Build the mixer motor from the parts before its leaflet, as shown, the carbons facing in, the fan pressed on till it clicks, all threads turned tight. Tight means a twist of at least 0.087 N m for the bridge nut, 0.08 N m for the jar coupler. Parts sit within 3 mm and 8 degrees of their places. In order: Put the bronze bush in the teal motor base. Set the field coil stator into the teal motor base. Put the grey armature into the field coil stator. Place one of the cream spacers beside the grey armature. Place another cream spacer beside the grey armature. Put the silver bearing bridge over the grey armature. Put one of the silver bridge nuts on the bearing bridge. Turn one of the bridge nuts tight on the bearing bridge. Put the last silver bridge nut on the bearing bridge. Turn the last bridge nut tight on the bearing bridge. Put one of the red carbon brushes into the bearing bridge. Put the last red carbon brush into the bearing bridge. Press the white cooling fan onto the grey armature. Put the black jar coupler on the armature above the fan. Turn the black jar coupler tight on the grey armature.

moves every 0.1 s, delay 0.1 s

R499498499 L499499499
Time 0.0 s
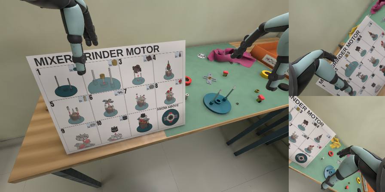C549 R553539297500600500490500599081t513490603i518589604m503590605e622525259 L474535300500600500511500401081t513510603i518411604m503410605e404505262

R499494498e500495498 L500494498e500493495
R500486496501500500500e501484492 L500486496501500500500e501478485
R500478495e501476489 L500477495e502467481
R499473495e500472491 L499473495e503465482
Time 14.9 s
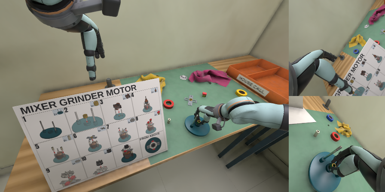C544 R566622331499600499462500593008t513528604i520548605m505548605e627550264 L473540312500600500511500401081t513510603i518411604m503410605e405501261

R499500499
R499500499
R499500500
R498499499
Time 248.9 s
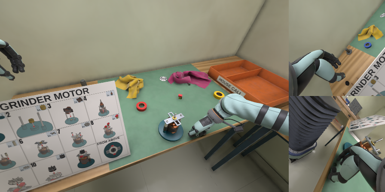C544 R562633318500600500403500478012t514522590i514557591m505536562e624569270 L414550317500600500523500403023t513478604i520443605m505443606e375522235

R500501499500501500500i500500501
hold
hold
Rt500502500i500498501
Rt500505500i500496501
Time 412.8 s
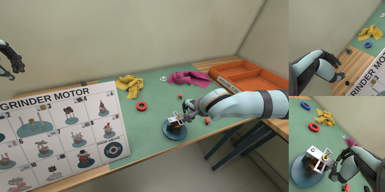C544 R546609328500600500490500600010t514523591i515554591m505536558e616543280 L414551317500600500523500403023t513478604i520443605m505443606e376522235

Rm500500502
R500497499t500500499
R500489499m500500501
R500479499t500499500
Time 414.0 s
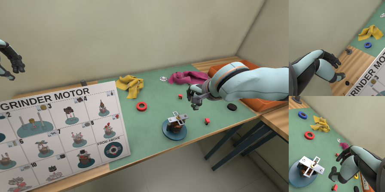C544 R546590328500600500490500599010t514523591i515555592m505536562e617534276 L414551317500600500523500403023t513478604i520443605m505443606e375522235

R500498499
Rt500498503i499504505m500500504
Rt500489511i500514512m499504519
Rt500478514i501526513m498523537
R500499499t501473510i505527507m499544538
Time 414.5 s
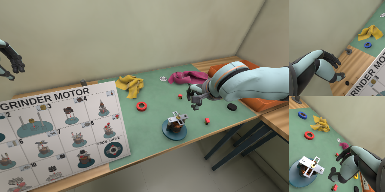C544 R546590328500600500490500600021t515517598i514565601m505537574e617534275 L414551317500600500523500403023t513478604i520443605m505443606e376522235

Rt499478502i505516501m500545523
Rt498488499i504508499m502533507
Rt498494498m502517499
Rt499497499
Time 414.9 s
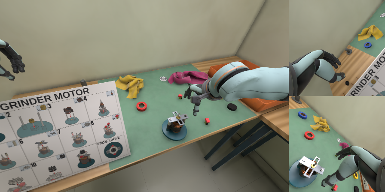C544 R546590328500600500490500600079t514493604i519587605m504582606e617534276 L414551317500600500523500403023t513478604i520443605m505443606e376522235

hold
Rm500501500
hold
hold
R503501500500496500500t500510501i500493501m500494500
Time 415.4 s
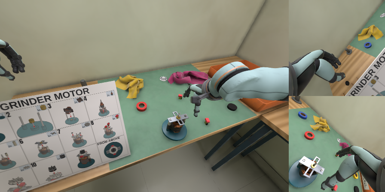C544 R546590328500600500490500600081t513490603i520589604m506590605e617534275 L414551317500600500523500403023t513478604i520443605m505443606e376522235

R506503501500492500500t500515501i500487501m500489500
R508504501500489500500t500516501i500486500m500487500
R510505501500487500500t500514500i500489500m500487500
R511506502500486500500t500514500i500489500m500488500
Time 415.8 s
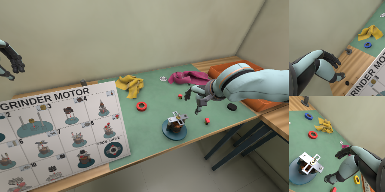C544 R549592329500600500477500597059t513505604i520575605m506578605e619535273 L414551317500600500523500403023t513478604i520443605m505443606e376522235

R512507502500484500500t500512500i500488500m500488500
R512508502500483500500t500505500i500489500m500488500
R512508502500483500500t500503500i500495500m500495500
R513508503500483500500t500503500i500497500m500495500
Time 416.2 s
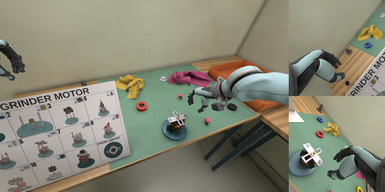C544 R554596330500600500453500588033t513516604i520562605m506563605e623537267 L414551317500600500523500403023t513478604i520443605m505443606e375522235

R513507503500483500500i500498500m500499500
R512508502500483500500t501513497i500493498m500493498
R513508502500483500500t500501500i500499500m500499500
R513507503501483500500t500509498i500496499m500495499
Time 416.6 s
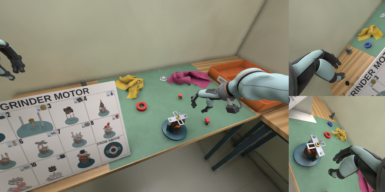C544 R559600332500600499432501573021t513524603i520557604m506559604e625538264 L414551317500600500523500403023t513478604i520443605m505443606e375522235

R512507503501483500500t499495501i500503501m500501501
R512508502500483500500
R513508502500483500500
R512508503500482500500
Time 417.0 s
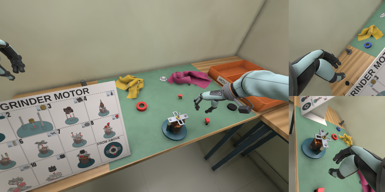C544 R566605334500600500414500551026t513521604i520559605m506559605e625541265 L414551317500600500523500403023t513478604i520443605m505443606e375522235

R512508503500482499500
R512508503500483499500
R512508502500483500500
R512507502501483500500
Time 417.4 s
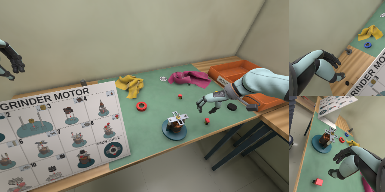C544 R571609335500600500403500525027t512520604i520559605m506559605e624546268 L414551317500600500523500403023t513478604i520443605m505443606e375522235

R511507502500484500500e494506512
R510506502500486500500e494505511
R509505502500487499500
R507505501500489499500
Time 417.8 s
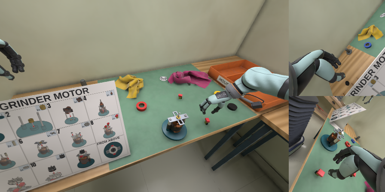C544 R576612336500600500400500503027t512520604i520559605m506559605e622548273 L414550317500600500523500403023t513478604i520443605m505443606e375522235

R506503500500492500500
hold
hold
hold
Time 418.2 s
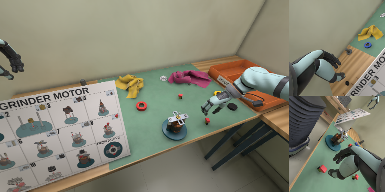C544 R577613337499600500400499495027t512520604i520559605m506559605e621550274 L414550317500600500523500403023t513478604i520443605m505443606e375522235

R501505497501502499500
R503512495501504499500
R503517495500505500500
R502520496500504500500
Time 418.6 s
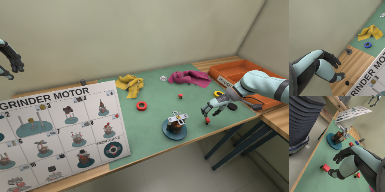C544 R578618336500600500400500501027t512520604i520559605m506559605e623551273 L414550317500600500523500403023t513478604i520443605m505443606e375522235

R501517498500502500500
R500511499
R500505499
hold
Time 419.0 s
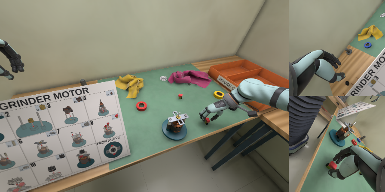C544 R579624335500600500400500502027t512520604i520559605m506559605e622554273 L414550317500600500523500403023t513478604i520443605m505443606e375522235

hold
Rt500502500i500497500m500498500
Rt500504500i500495500m500495500
Rt500504500i500495500
Rt500504500i500495500m500495500
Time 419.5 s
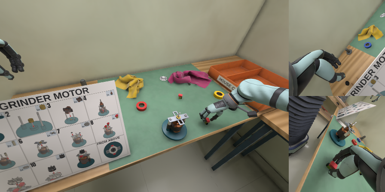C544 R579624335500600500400500502020t513523604i520555605m506555605e622554273 L414550317500600500523500403023t513478604i520443605m505443606e375522235

Rt500503500i500495500m500495500
Rt500503500i500495500m500495500
Rt500503500i500495500m500495500
Rt500499500i500494500m500495500
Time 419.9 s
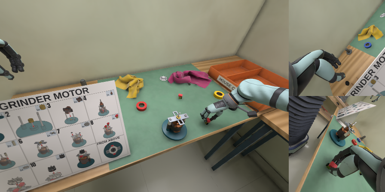C544 R579624335500600500400500502013t513525604i520550606m506550605e622554273 L414550317500600500523500403023t513478604i520443605m505443606e375522235

Rt500504499i500498499m500499499
Rt501510497i499497498m499497498
Rt502516495i499496497m499496497
Rt502514496
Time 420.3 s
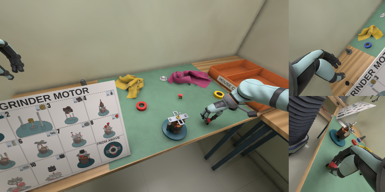C544 R579624335500600500400500502011t513526604i520550605m505550605e622554273 L414550317500600500523500403023t513478604i520443605m505443606e375522235

Ri499493498m500494497
hold
hold
R499488499
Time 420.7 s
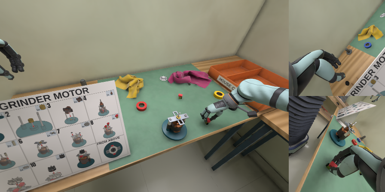C544 R579624335500600500400500502010t513527604i520550605m505550605e622554273 L414550317500600500523500403023t513478604i520443605m505443606e375522235

R498476499
R491469498500498500500
R481466497500496500500
R468468496500493500500
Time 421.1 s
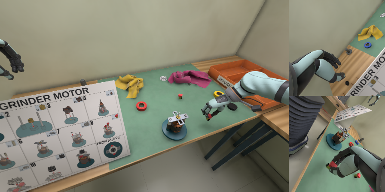C544 R574612335500600500400500499010t513527604i520549605m506550605e622549272 L414550317500600500523500403023t513478604i520443605m505443606e375522235

R458471495500490500500e488490516
R453472495499490500500
R453471495499490500500
R454472495500489500500
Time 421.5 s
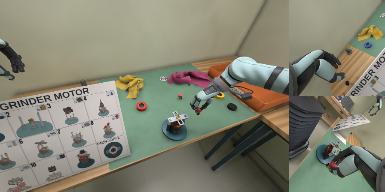C544 R557602333501600500401501486010t513527604i520549605m506550605e619546277 L414550317500600500523500403023t513478604i520443605m505443606e375522235

R455474494500489500500
R459484495500491500500
R465496496500492500500
R480507497
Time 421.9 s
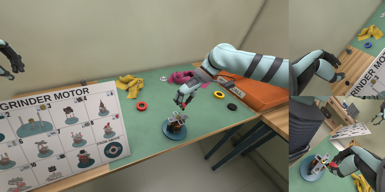C544 R537594331502600500405502469010t513527604i520549605m506550605e608545289 L414550317500600500523500403023t513478604i520443605m505443606e376522235

R494515498
R501511498
R502502499
Re498497501
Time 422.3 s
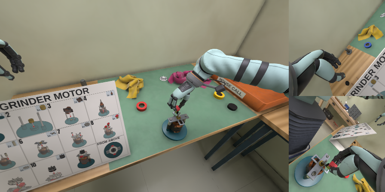C544 R535598331502600500405501469010t513527604i520549605m506550605e607547290 L414550317500600500523500403023t513478604i520443605m505443606e375522234

hold
hold
R501500500498500502500
R501500501496500503500
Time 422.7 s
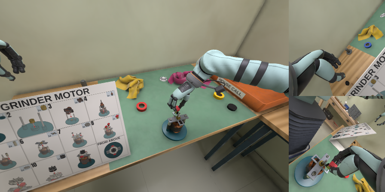C544 R535599331501600499405501469010t513527604i520549605m506550605e607547290 L414551317500600500523500403023t513478604i520443605m505443606e376522235

R502501501493500504500
R502502501491501505500
R502502502490501506500e496519505
R502502502491501506500t500512496e496525505
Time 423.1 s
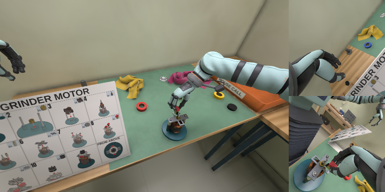C544 R535600332494599488405491470010t513527604i520549605m506550605e606550291 L414551317500600500523500403023t513478604i520443605m505443606e376522235

R502501501493501504500e496523504
R502500500495501503500e496519503
R501501499
R500502498e498510501
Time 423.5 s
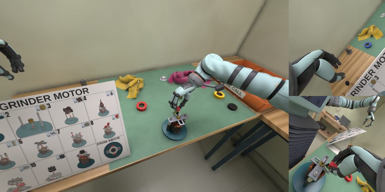C544 R536601332488597478406482473010t512527604i520549605m506550605e605559292 L414550317500600500523500403023t513478604i520443605m505443606e375522234

R500502498e498510501
R500501499e497508502
R500500500e497507502
R501499501e496505503
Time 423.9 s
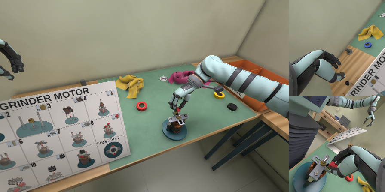C544 R536602332488597478406482473010t512527604i520549605m506550605e605563292 L414550317500600500523500403023t513478604i520443605m505443606e376522235

R502499501e496505503
R501499500501500499500e497506501
R500499498505500497500
R498499496509500495500
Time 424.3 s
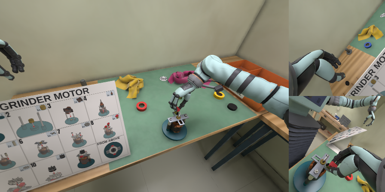C544 R536602333490598481405485472010t512527604i520549605m506550605e605564292 L414550317500600500523500403023t513478604i520443605m505443606e376522235

R498499494511500494500
R498499494510500494500
R498500495509500495500
R499501496508500496500
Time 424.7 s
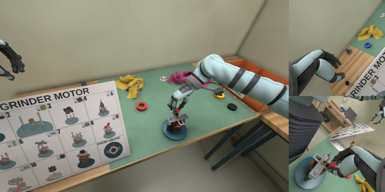C544 R535602332498600495404496471010t512527604i520549605m506550605e607563290 L414550317500600500523500403023t513478604i520443605m505443606e376522235

R500501497
R500501498501500499500
Rt502512496i499493497m500494498
R500499499
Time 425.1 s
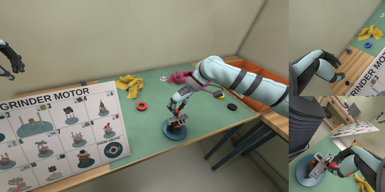C544 R535603331501600500404501471010t512527604i520549605m506550605e608562289 L414550317500600500523500403023t513478604i520443605m505443606e376522235

hold
hold
R500500499499499498500
R500502499499498497500
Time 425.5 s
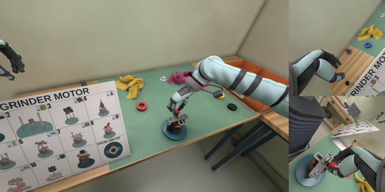C544 R535604331501600500404501471010t513526604i520549605m506550605e608562289 L414550317500600500523500403023t513478604i520443605m505443606e376522235

R500504499499498498500
R500504499500499499500
R500502498
R501500498
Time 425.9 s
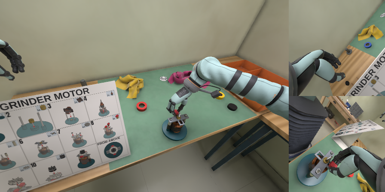C544 R535606331504600499405504469010t513526604i520549605m506549605e606563290 L414550317500600500523500403023t513478604i520443605m505443606e376522235

hold
hold
Rt502510497i499495498m499496498
Rt501503499i500498499m500499499
Rt500499500i500501500m500501500
